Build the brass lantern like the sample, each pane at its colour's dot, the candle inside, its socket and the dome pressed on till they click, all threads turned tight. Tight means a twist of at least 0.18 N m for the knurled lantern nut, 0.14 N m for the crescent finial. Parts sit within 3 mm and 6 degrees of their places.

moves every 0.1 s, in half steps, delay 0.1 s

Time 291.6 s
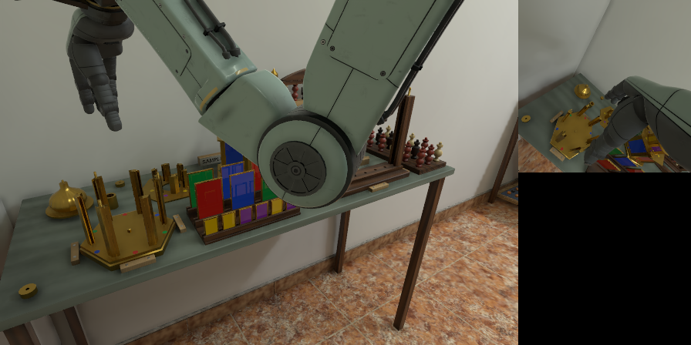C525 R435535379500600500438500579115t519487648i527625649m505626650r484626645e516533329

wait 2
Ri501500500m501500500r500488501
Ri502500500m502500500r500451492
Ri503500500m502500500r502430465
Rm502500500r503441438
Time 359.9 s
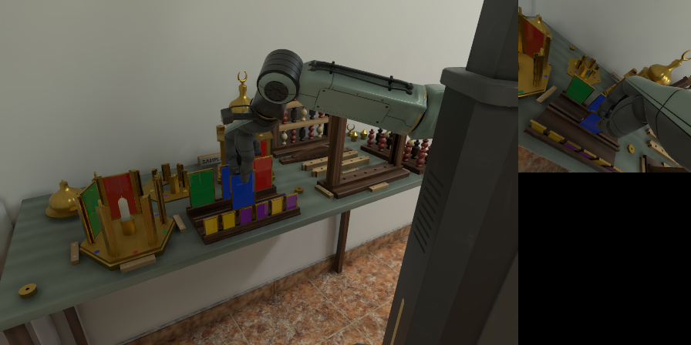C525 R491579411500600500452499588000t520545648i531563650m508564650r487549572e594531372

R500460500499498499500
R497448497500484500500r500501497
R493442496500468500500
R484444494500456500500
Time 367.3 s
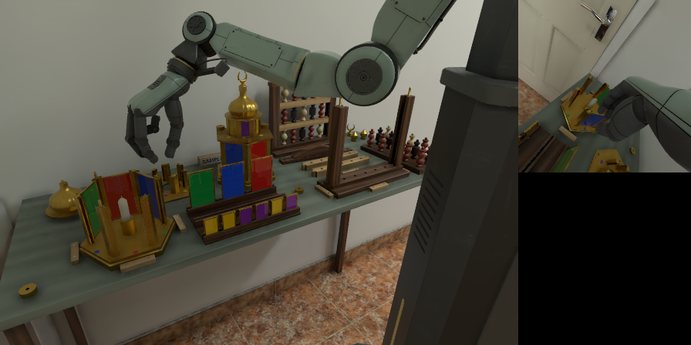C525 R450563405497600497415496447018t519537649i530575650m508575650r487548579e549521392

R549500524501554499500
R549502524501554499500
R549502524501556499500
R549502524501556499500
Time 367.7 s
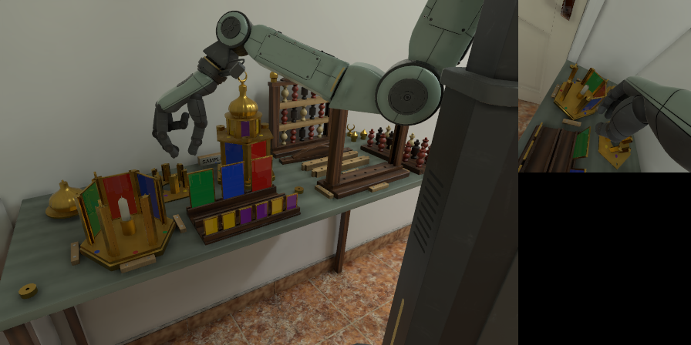C525 R460563410497600499401497488019t519537649i530575650m508575650r487548579e565528385

R549504524503554497500
R548506525501554496500
R548506525500556497500
R548506525501554499500
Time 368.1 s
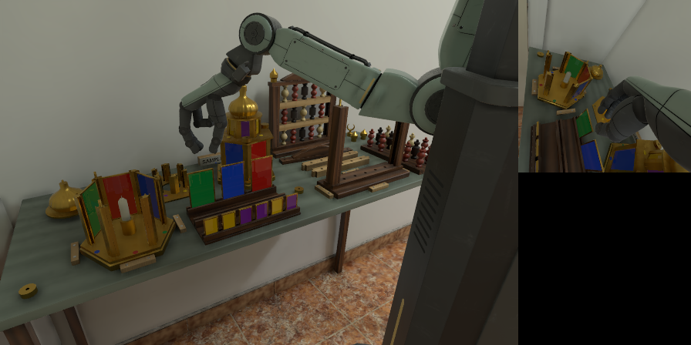C525 R471563416498600500405498530019t519537649i530575650m508575650r487548579e577531379

R548508525501554499500
R546510524500556497500
R548510522500556497500
R542512522500550497500
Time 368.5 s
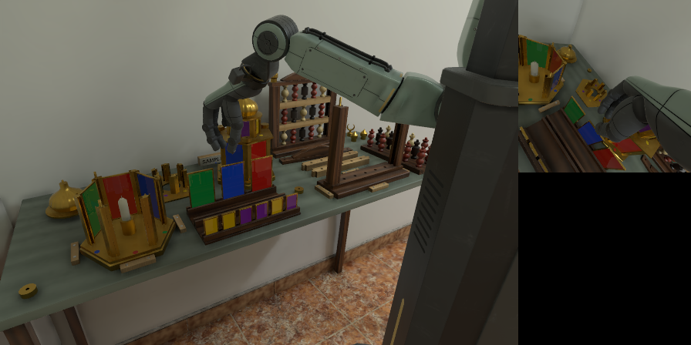C525 R482565421498600500426499567019t519537649i530575650m508575650r487548579e585531375

R536516520501544496500
R526516513501534496500
R516516506501524499500
R507512504501512499500
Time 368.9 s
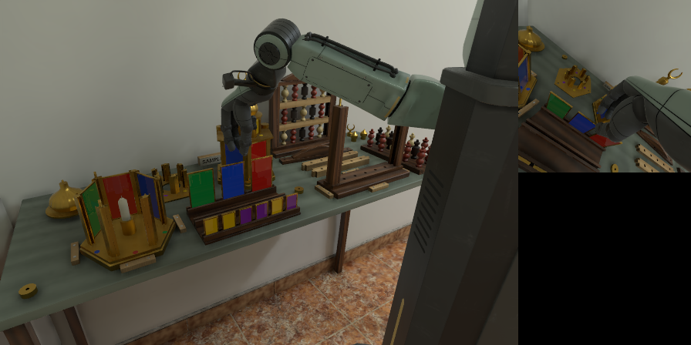C525 R489568425500600500449500586019t519537649i530575650m508575650r487548579e588531374

hold
R500500500499500499500
R500500500
R500500500500500500500
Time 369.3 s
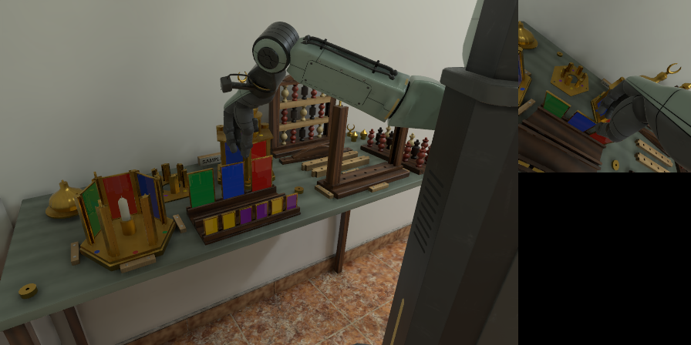C525 R490569425500600500452500588019t519537649i530575650m508575650r487548579e587531374

hold
R500500500
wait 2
R493504496
R484510491
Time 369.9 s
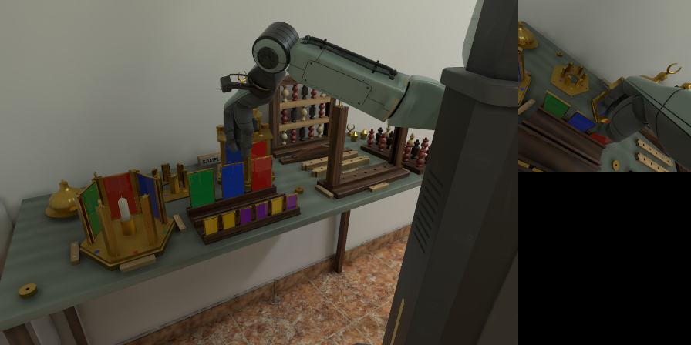C525 R490569425500600500452500588019t519537649i530575650m508575650r487548579e587531374

R478518488500502500500
R478526488
R486532492
R493532496
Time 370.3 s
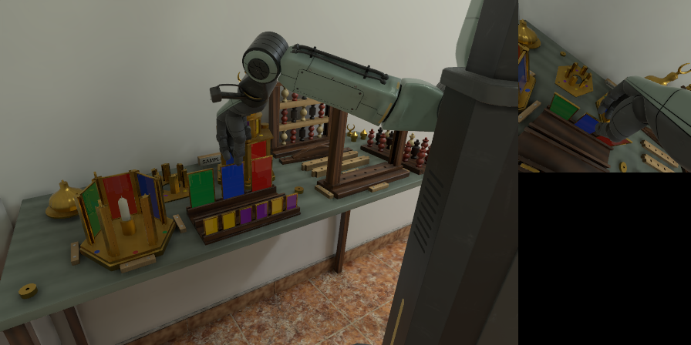C525 R485574423500600500453500588019t519537649i530575650m508575650r487548579e585531375

R497524500
R500518500
R500510500
hold
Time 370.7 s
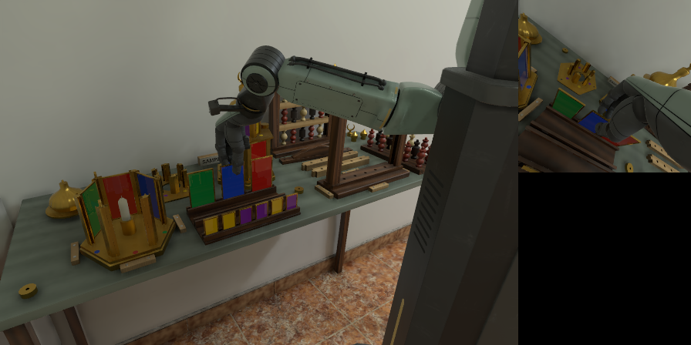C525 R485579423500600500453500588019t519537649i530575650m508575650r487548579e585531374

R500500500
Rt500503500i500498500m500497500
Rt500505500i500496500m500495500
Rt500505500i500496500m500495500
Rt500505500i500495500m500495500
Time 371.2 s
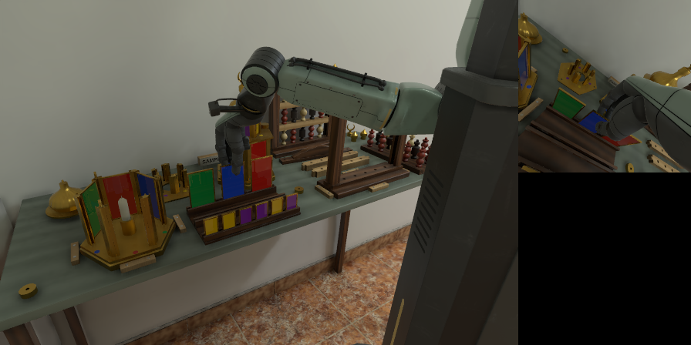C525 R485579423500600500453500588012t519541649i530572650m508571650r487548579e585531374

Rt500505500i500495500m500495500
Rt500504500i500495500m500495500
Rt500505500i500495500m500495500
Rt501500500i500495500m500500499
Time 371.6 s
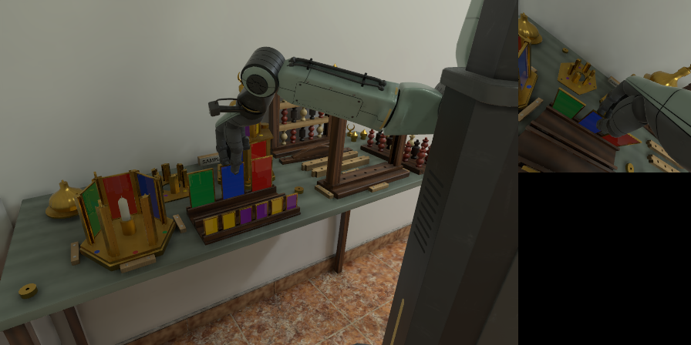C525 R485579423500600500453500588002t519545649i531567650m508566650r487548579e585531374

Rt501505498i500499499m500498498
Rt501511496i499497498m500496497r500500497
Rt501517494i498495497m499493497r500500496
Ri498493497
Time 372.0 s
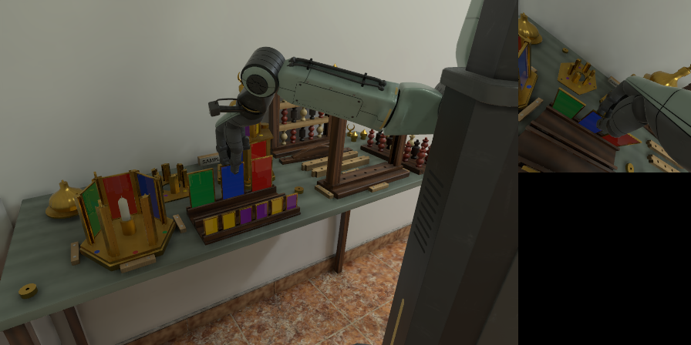C525 R485579423500600500453500588000t520547648i531566650m508565649r487548578e585531374

Rr500500497
Rt502514495r500500497
Rr500500497
Rr500501497
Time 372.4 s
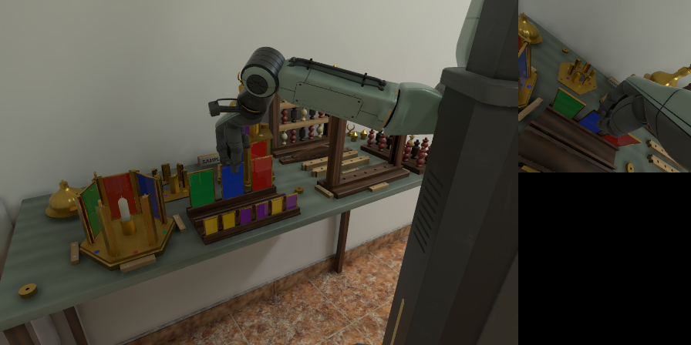C525 R485579423500600500453500588000t519547648i530565649m508565649r487548573e585531374

Rr500501497
R500492500
R500472500r500501497
R500450497500494500500
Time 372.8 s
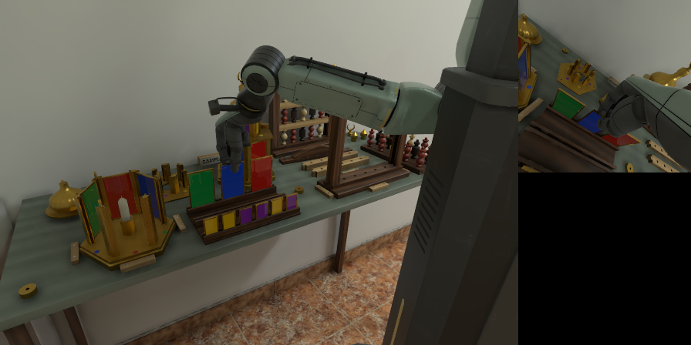C525 R485578423500600500453500588000t519547648i530565649m508565649r487550570e585531374

R498432493500478500500
R494422483500462500500r500502499
R486420465500448500500
R474424449501440501500
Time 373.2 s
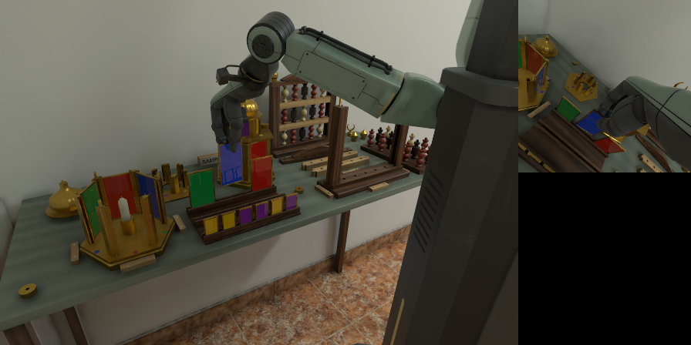C525 R483562420500600500436500576000t519547648i530565649m508565649r487551568e585531375

R462434435501438501500
R452446428500438500500
R442458427497438500500
R433466428499436501500
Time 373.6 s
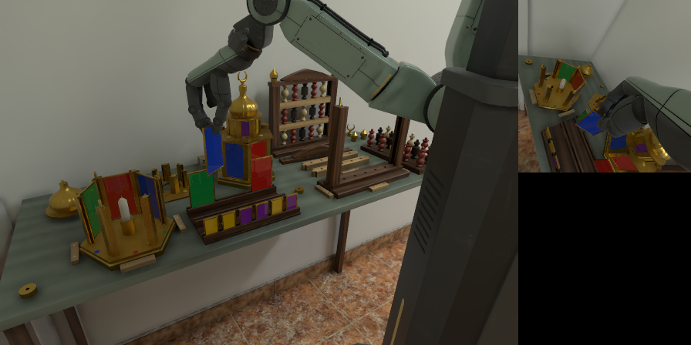C525 R475549405499600502408498539000t519547648i530565649m508565649r487552567e580531376

R428474431499436501500
R425480434497438500500
R420482437497438500500
R416486441497438503500
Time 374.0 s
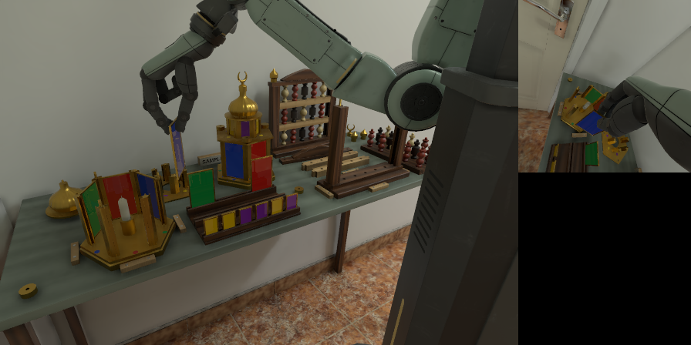C525 R459543390498600501400499491000t519547648i530565649m508565649r487552567e565528379

R411492445497436503500
R412496451496438502500
R418498459496446502500
R424502465499450501500
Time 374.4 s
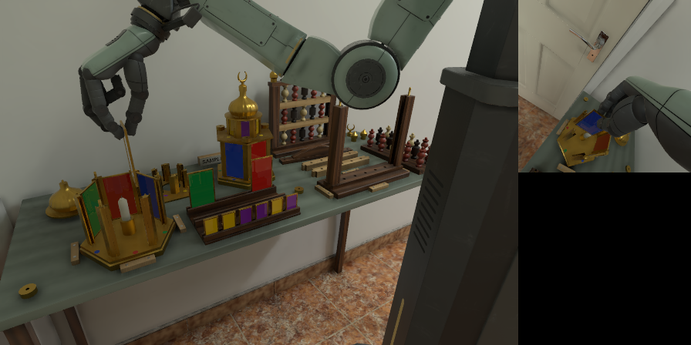C525 R440541379498600499415497447000t519547648i530565649m508565649r487552567e544520383

R431506472499454501500
R440510477497460503500
R453514483497468503500
R470518488497478500500t501514495
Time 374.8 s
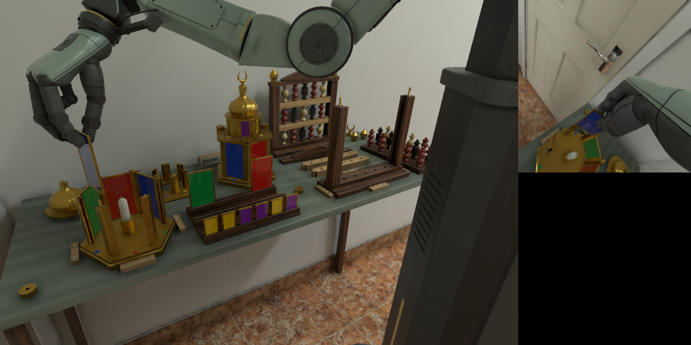C525 R425543373497600497438496422000t519547648i530565649m508565649r487552567e525508386

R486514495499486499500
R496506499
hold
R501500499500502503500
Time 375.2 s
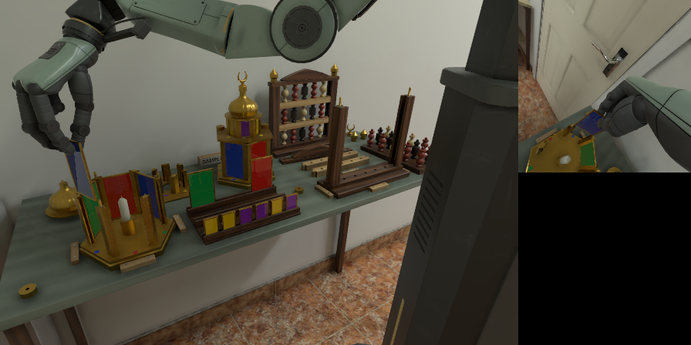C525 R422545372499600496445496417000t519547648i530565649m508565649r487552567e519503387

hold
R500500500500500500500
hold
hold
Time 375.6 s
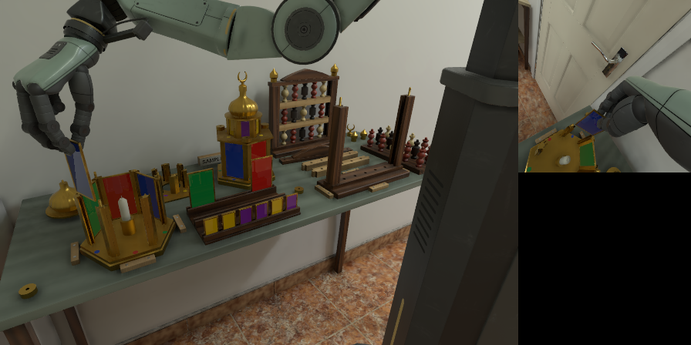C525 R422545372498600497444496417000t519547648i530565649m508565649r487552567e520503387

hold
R503500500500498500500
R503504500501492501500
R501510501502490504500
R501510501501492501500
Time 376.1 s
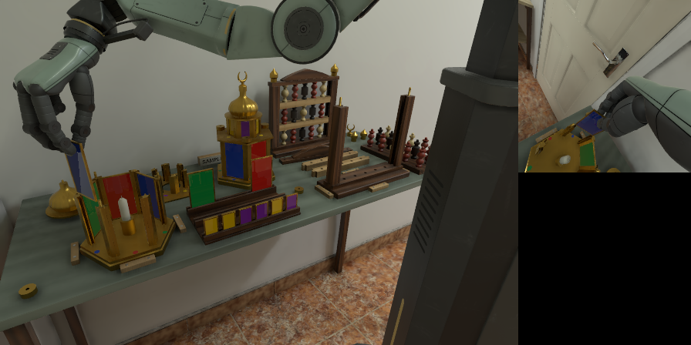C525 R423546372497600497447496415000t519547648i530565649m508565649r487552567e519503387

R501510501
R500510500501500501500
R501510499
R501508499
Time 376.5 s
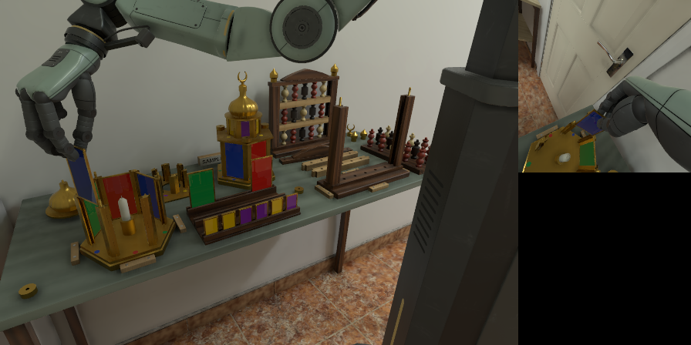C525 R423549373496600498450496414000t519547648i530565649m508565649r487552567e519503387

R500508500
R500506500
hold
hold
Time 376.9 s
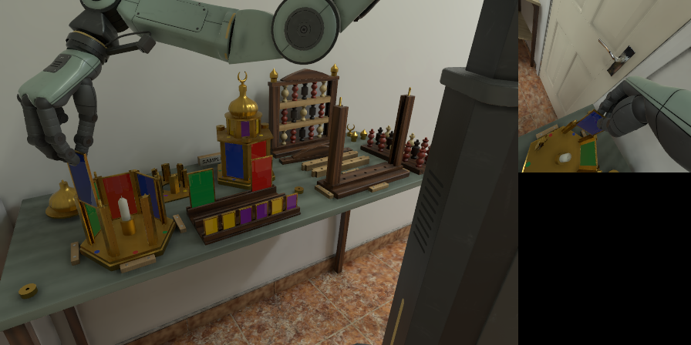C525 R423550372496600498449496414000t519547648i530565649m508565649r487552567e520503387

hold
R500516500
R500534500
R501546501
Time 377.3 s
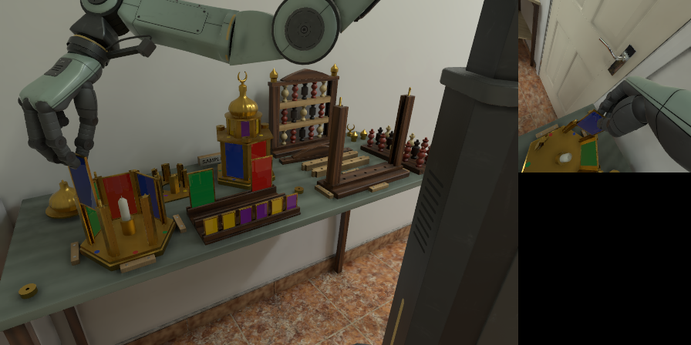C525 R423553372496600498449496414000t519547648i530565649m508565649r487552567e520503387

R500554500t500513496
R501558499
R501558499
R501552501
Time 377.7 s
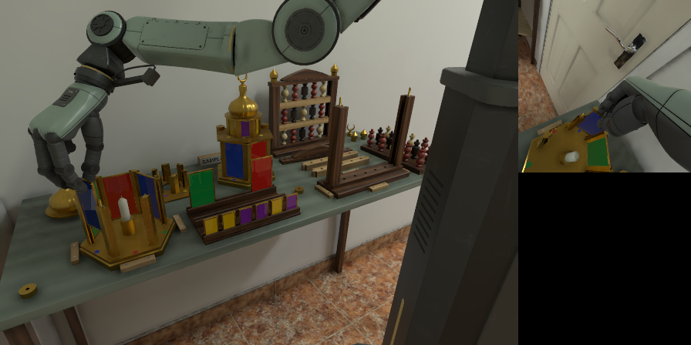C525 R423565372496600498449496414000t519547648i530565649m508565649r487552567e520504386

R501544501
R500534500
R500524500
R500510500
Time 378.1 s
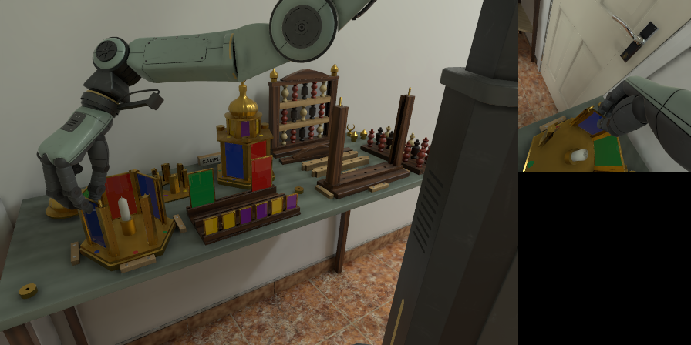C525 R423574372496600498450496414000t519547648i530565649m508565649r487552567e519503387

R500502500
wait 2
R500502500t500510496i499495498m500495498
Rt500504499i500498500m500498500
Rt500499500i500501500m500501500
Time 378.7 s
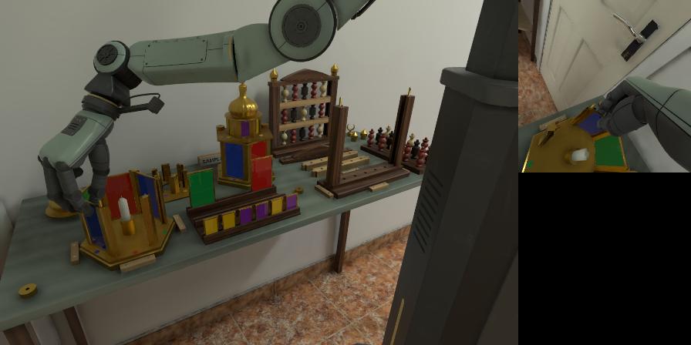C525 R423576372496600498449496414000t519547648i530565649m508565649r487552567e519502387

hold
Ri500501500
R500498500t500499500i500501500m500501500
R501480499t500497500i500503500m500503500
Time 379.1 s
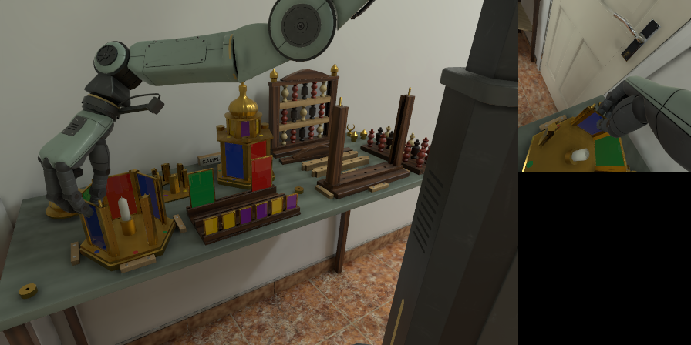C525 R423576372496600498449496414003t519545649i530567650m508567650r487552567e519502387

R503460500500502500500t500498500i500501500m500501500r500500501
R507452507500514500500t500496500i500504500m500504500r500499503
R516456515499526499500t501495500i500506500m500506500r500498506
R525466523499534499500t501495500i500505500r500499506
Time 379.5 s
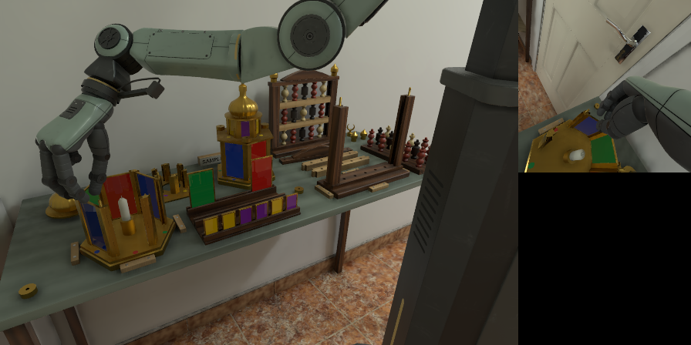C525 R424567373496600498443496418009t519542649i530570650m508570650r487551570e522506386

R532476530501542499500r500499506
R540484537501550499500r500499505
R544490541500554497500r500498505
R546494542500556497500
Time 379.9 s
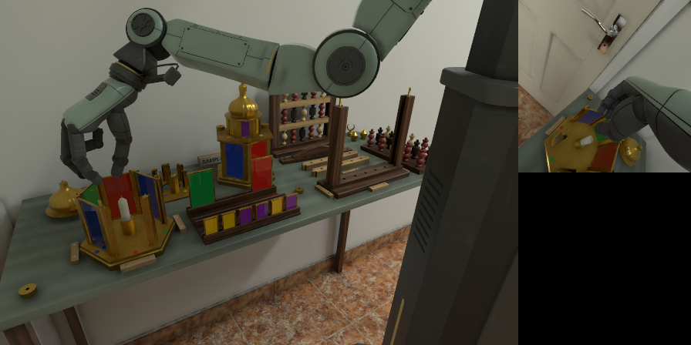C525 R431562380496600499419497441017t519538649i530574650m508575650r487550577e536516385

R547496543501556499500
R547498543501556499500
R547500543501556499500
R548502542501556499500
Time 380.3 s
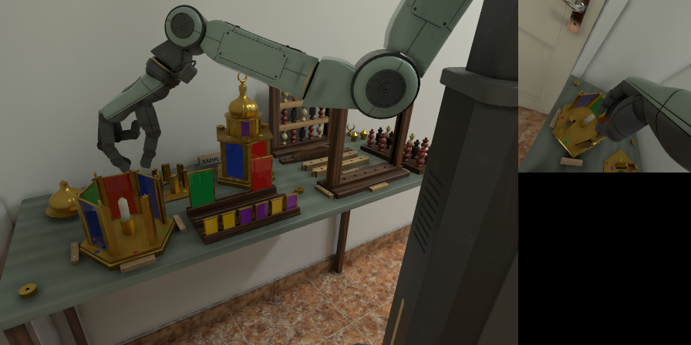C525 R442561390497600500402498481018t519538649i530574650m508575650r487548580e552524382

R548502542501556499500
R547504541501556499500
R547506541500556497500
R547506541500556497500
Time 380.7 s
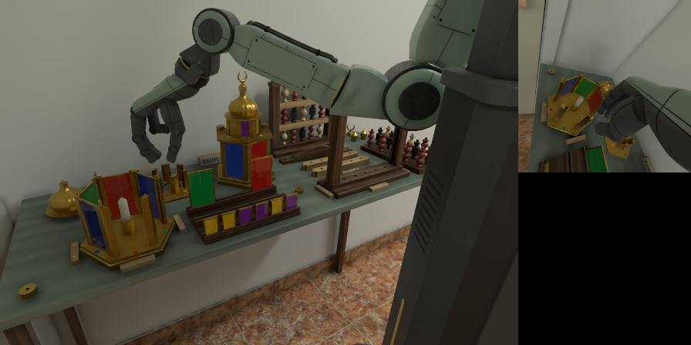C525 R452561399498600501403498524018t519538649i530574650m508575650r487548580e564528379

R548508542501556499500
R548512542501556499500
R548514542500556497500
R547516538500554497500
